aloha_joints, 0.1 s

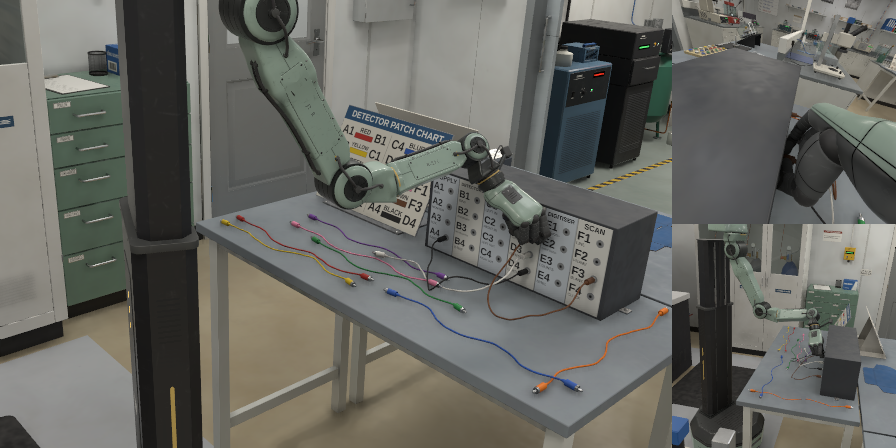R joints -12 24 77 -36 -79 93, 740 23 129, 36 10 -93, 29 -96 1, 0, tips 19 42 128, 24 67 132, 8 54 76, -14 52 67. Torso joints 808. Base. Camera -265 -1411 831, 32 87 -37, 95 -32 4
[-0.211, 0.411, 1.352, -0.633, -1.371, 1.620, 0.00, 0.019, 0.042, 0.128, 0.024, 0.067, 0.132, 0.008, 0.054, 0.076, -0.014, 0.052, 0.067, 0.808, 0.000, 0.000, 0.000]

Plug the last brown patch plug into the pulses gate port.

[-0.212, 0.417, 1.344, -0.633, -1.368, 1.623, 0.00, 0.024, 0.054, 0.123, 0.027, 0.054, 0.124, 0.008, 0.054, 0.076, -0.014, 0.052, 0.067, 0.808, 0.000, 0.000, 0.000]
